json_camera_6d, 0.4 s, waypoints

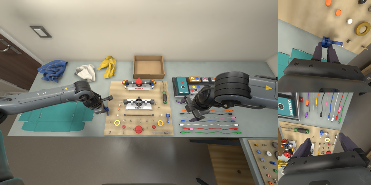R 261 98 553, 0 41 91, 33 86 -39, 94. L -252 121 727, 0 41 91, 26 88 -39, 21. Base. Head 0 66. Camera 768, 0 -41 -91
{"right": {"position": [0.261, 0.098, 0.553], "rotation": [0.942, -0.306, 0.135, 0.334, 0.859, -0.387], "gripper": 0.094}, "left": {"position": [-0.252, 0.121, 0.727], "rotation": [0.966, -0.237, 0.101, 0.257, 0.883, -0.392], "gripper": 0.021}, "base": [0.000, 0.000, 0.000], "head": [-0.002, 1.152]}

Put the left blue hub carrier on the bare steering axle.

{"right": {"position": [0.261, 0.098, 0.553], "rotation": [0.942, -0.306, 0.134, 0.334, 0.859, -0.387], "gripper": 0.094}, "left": {"position": [-0.188, 0.069, 0.729], "rotation": [0.999, -0.031, 0.009, 0.032, 0.913, -0.406], "gripper": 0.000}, "base": [0.000, 0.000, 0.000], "head": [-0.003, 1.152]}
